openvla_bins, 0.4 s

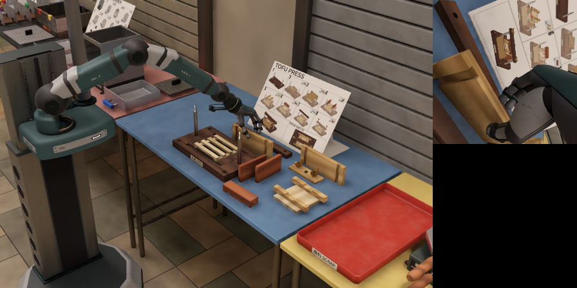R 145 -44 2177, 29 94 20, 72 -35 59, 35, tips 15 22 124, 21 72 126, 4 72 125. Base. Camera 1965, -1 -86 -51

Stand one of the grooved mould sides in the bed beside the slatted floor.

128 132 130 128 128 128 89 128 130 128 128 126 128 128 127 128 128 128 128
